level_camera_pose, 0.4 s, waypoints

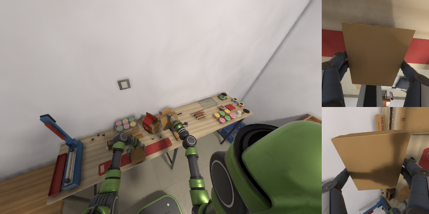R 72 685 525, -40 51 76, 25 86 -44, 103, tips 0 -61 146, 12 60 147, -12 59 146. L -196 875 370, 4 100 -8, 92 -1 39, 103, tips 0 60 146, 12 -60 147, -12 -60 147. Base. Camera 1762, 0 70 71, 100 0 0
R518671381460551576525586456103t500500500i500500500m500500500 L451719342504600492592499539103t500500500i500500500m500500500 B500500500

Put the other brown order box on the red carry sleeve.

R513677374456560566541579455088t500508501i500494501m500491501 L451722342504600492592499539089t500499500
